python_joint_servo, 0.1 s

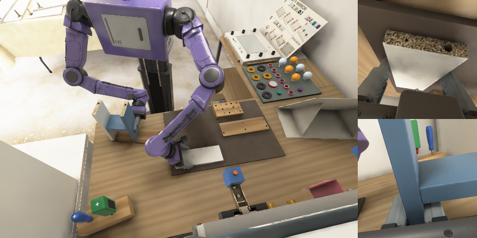R joints 45 11 73 96 -84 111 69, 449 69 101, 99 13 0, 13 -99 1, 20. L joints 72 38 79 74 21 122 111, 507 351 29, -22 58 -79, -94 -35 0, 80. Torso joints 827. Base. Camera 806 388 799, -54 -13 -83, -21 98 -2
right.servo_j([0.788, 0.194, 1.277, 1.668, -1.467, 1.932, 1.208])
right.gripper.move(0.020)
left.servo_j([1.250, 0.661, 1.378, 1.298, 0.365, 2.135, 1.938])
left.gripper.move(0.080)
torso.move(0.827)
base.move(0.000, 0.000, 0.000)

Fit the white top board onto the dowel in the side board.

right.servo_j([0.788, 0.194, 1.278, 1.670, -1.468, 1.934, 1.193])
right.gripper.move(0.000)
left.servo_j([1.278, 0.676, 1.369, 1.331, 0.365, 2.162, 1.928])
left.gripper.move(0.069)
base.move(0.000, 0.000, -0.001)
